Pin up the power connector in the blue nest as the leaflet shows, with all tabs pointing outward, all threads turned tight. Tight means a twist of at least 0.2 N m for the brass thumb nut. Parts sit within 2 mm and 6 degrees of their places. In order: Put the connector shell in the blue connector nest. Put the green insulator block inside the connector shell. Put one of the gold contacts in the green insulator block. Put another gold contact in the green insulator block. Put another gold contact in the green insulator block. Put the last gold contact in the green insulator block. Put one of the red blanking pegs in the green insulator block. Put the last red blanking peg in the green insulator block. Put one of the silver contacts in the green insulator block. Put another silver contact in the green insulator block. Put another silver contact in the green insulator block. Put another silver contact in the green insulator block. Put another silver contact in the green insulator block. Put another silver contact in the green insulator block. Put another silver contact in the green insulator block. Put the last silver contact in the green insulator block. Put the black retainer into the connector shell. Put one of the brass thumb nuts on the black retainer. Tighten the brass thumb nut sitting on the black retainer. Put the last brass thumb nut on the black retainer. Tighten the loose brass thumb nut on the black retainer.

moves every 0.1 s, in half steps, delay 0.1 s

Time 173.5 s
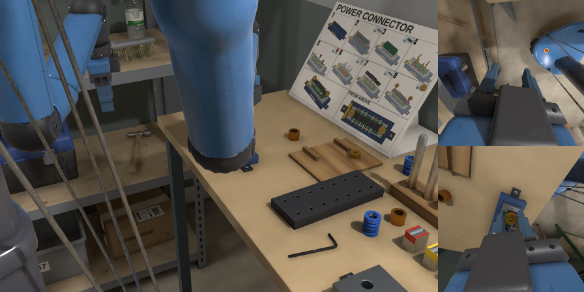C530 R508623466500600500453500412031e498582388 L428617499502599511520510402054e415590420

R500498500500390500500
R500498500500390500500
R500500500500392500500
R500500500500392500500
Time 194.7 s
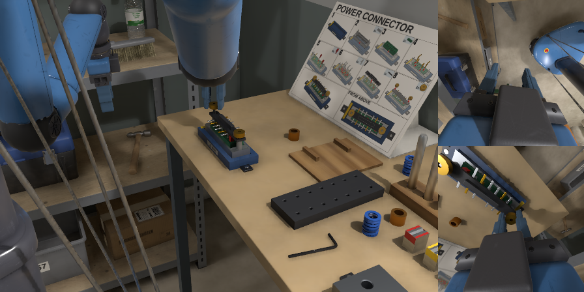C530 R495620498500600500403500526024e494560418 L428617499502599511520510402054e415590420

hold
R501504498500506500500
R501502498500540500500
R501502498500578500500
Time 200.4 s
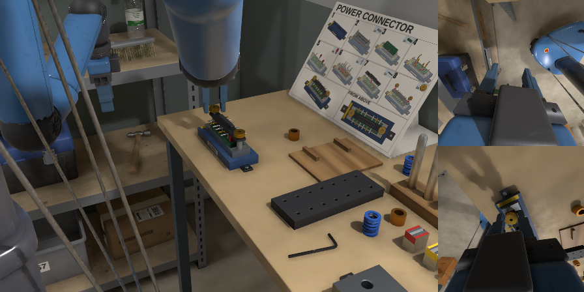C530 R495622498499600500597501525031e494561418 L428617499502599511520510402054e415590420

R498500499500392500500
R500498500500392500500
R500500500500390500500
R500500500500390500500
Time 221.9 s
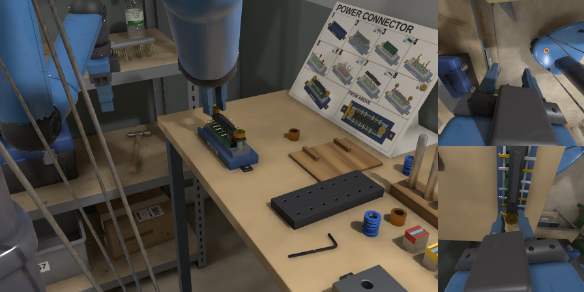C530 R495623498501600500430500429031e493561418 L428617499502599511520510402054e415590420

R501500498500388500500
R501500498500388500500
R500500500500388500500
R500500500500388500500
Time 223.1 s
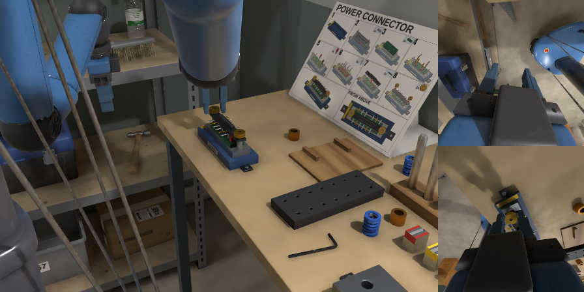C530 R495623498499600500598501522031e494561418 L428617499502599511520510402054e415590420

R501500498501388498500
R501498498501392498500
R498500499500398500500
R498500499500422500469
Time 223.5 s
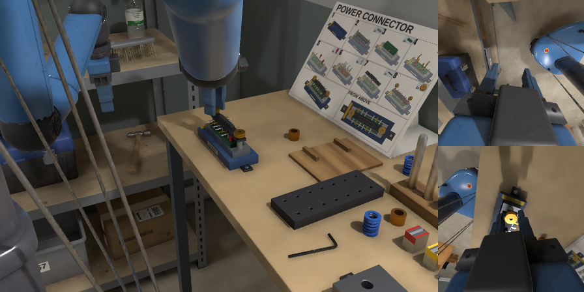C530 R495623497500600500549500587031e494561418 L428617499502599511520510402054e415590420

R500498500500464500500
R500498500500492500500
hold
hold
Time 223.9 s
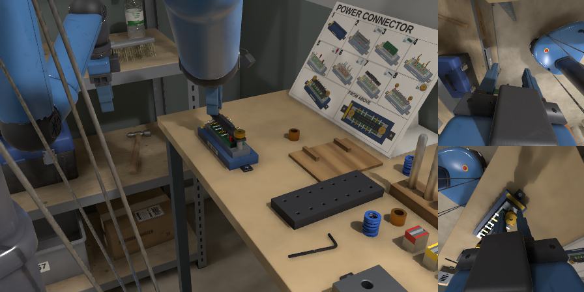C530 R495623498499600499525501597025e494561418 L428617499502599511520510402054e415590420

hold
R501500498500522500500
R501500498500562500500
R501500498500592500500
R500500500500606500500
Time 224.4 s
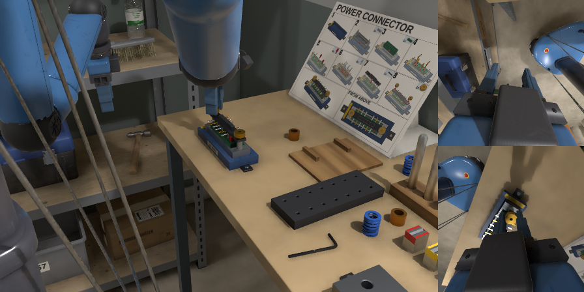C530 R495623498499600500546501589025e494561418 L428617499502599511520510402054e415590420

R500500500500610500500
R500500500500612500500
R500500500500612500500
R500500500500612500500
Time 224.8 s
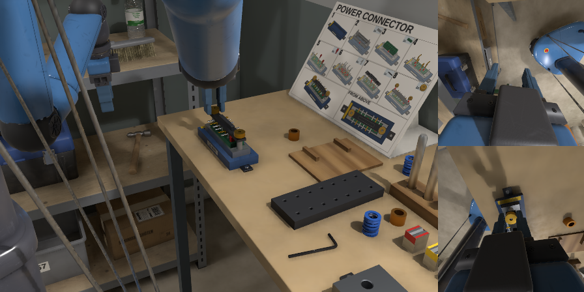C530 R495623498500600500596500526025e494561417 L428617499502599511520510402054e415590420

R503500499499612502500
R503500499499612502500
R501500498500612500500
R501500498500612500500
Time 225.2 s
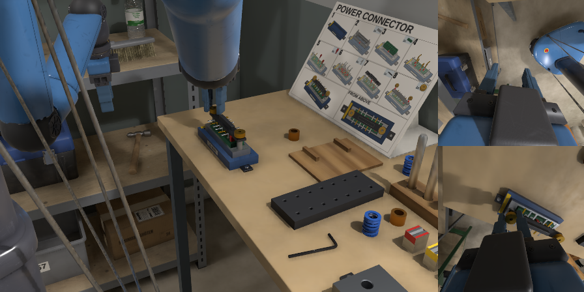C530 R495623498500600500583500444025e494561417 L428617499502599511520510402054e415590420

R501500498500612500500
R503500499500612500500
R501500498500608500500
R501500498500604500500
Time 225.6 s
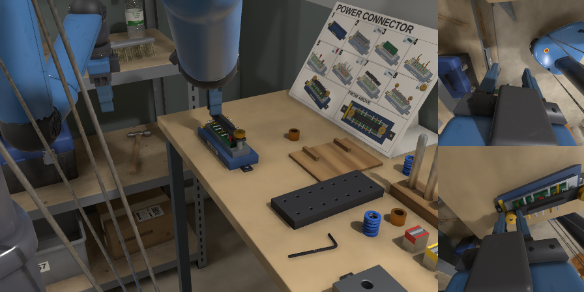C530 R495623498500600500513500401023e494561417 L428617499502599511520510402054e415590420

R501500498500578500500
R501500498500538500500
hold
hold
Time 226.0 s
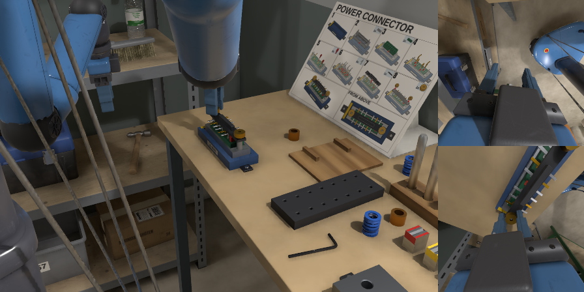C530 R495623498501600500459501409025e494561417 L428617499502599511520510402054e415590420

R500500500500530500500
R500500500500558500500
R500500500500568500500
R500500500500570500500
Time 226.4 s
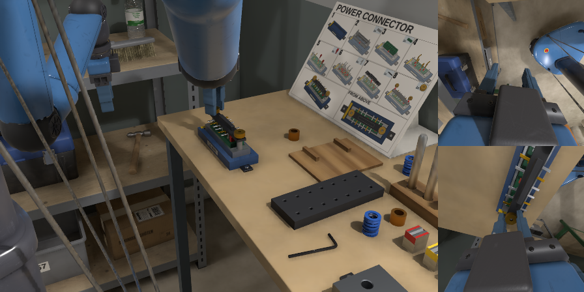C530 R495623498501600500440500420025e494561418 L428617499502599511520510402054e415590420

R500500500500570500500
R500500500500562500500
R500500500500540500500
hold
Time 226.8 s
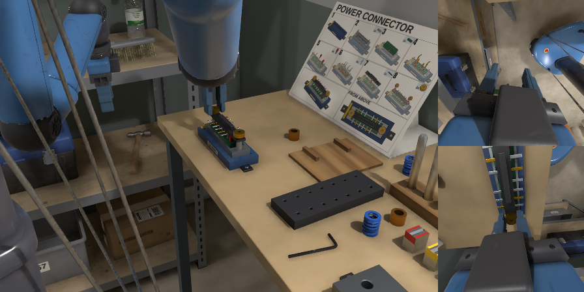C530 R495623497501600499409500459025e494561418 L428617499502599511520510402054e415590420

hold
hold
R500500500502500501510
R500500500502500501507
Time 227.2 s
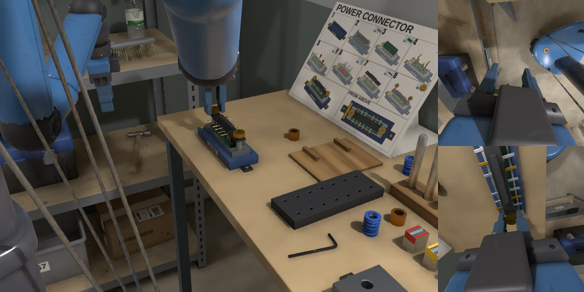C530 R495623497501600499406500465025e494561418 L428617499502599511520510402054e415590420

hold
hold
hold
hold
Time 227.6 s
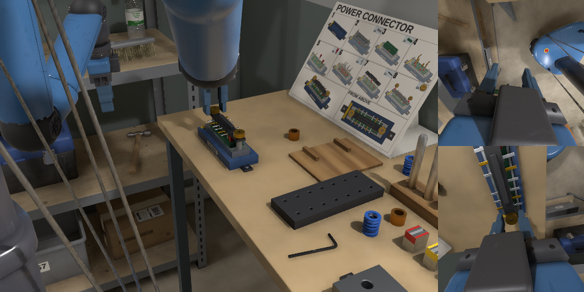C530 R495623497500600500406500465032e494561418 L428617499502599511520510402054e415590420

R500490500
R500476500
R500462500
R497452501
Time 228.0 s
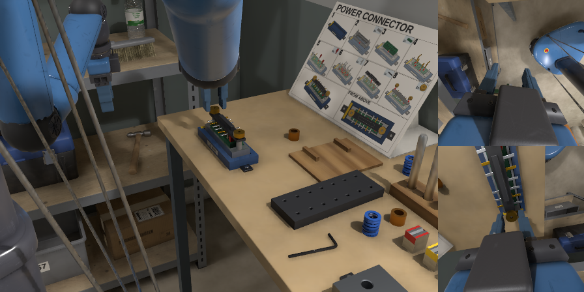C530 R495619498500600500406500465032e494561417 L428617499502599511520510402054e415590420

R487446512500500500528
R469442529
R454450546
R444466557
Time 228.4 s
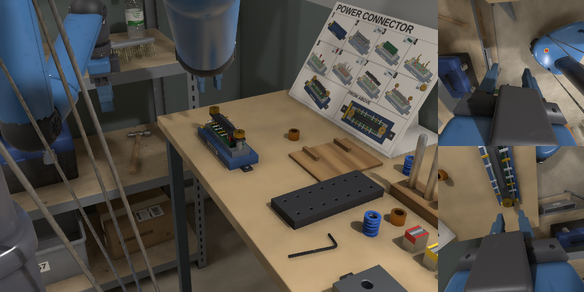C530 R490607502500600500406500465038e492557421 L428617499502599511520510403054e415590420

R445478555
R455484544
R472490528
R487494512
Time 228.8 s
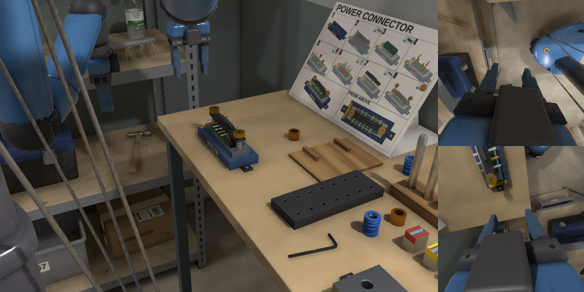C530 R479603513500600500406500465060e486539432 L428617499502599510520510402054e415590420

hold
hold
hold
hold
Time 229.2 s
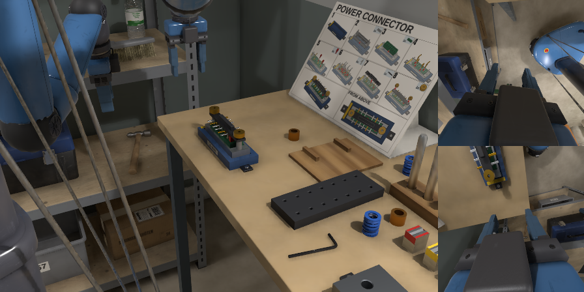C530 R479603513500600500406500465060e485535434 L428617499502599511520510402054e415590420

hold
hold
hold
hold
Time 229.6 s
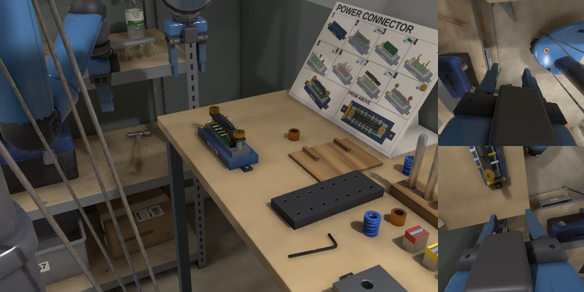C530 R478603513500600500406500465060e485535434 L428617499502599511520510402054e415590420

hold
hold
hold
hold
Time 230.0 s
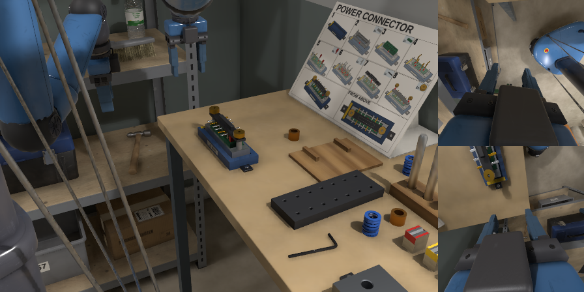C530 R479603513500600500406500465060e485535434 L428617499502599511520510402054e415590420

hold
hold
hold
hold
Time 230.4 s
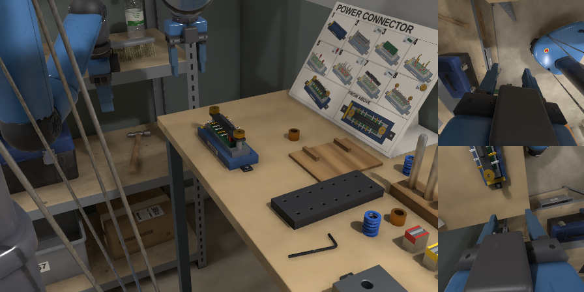C530 R479603513500600500406500465060e485535434 L428617499502599511520510402054e415590420

done
